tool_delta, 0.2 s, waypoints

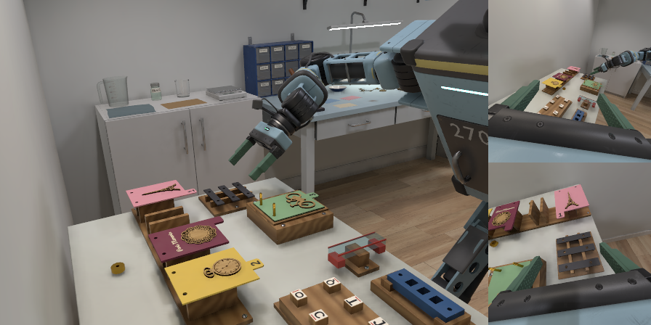R -20 360 942, -71 62 -33, -43 0 90, 110. L 323 165 394, -79 13 60, 61 17 77, 110. Base. Camera 451, -2 35 94, 100 6 0

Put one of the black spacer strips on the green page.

R481510514500500500500 L500500500 B500500500
